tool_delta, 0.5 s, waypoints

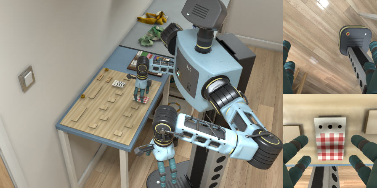R 22 1241 1361, -1 100 0, 37 0 93, 62, tips 18 -40 131, 19 39 131, -19 39 131, -19 -39 131. L 78 892 632, 0 100 0, -35 0 94, 112, tips 19 66 131, 19 -66 131, -19 -66 131, -19 66 131. Base. Camera 1288, 1 67 74, 100 -2 0

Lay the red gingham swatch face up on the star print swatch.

R504501502500499499486t500507499i500489499m500489499r500511499 L500500500500500500500 B500500500
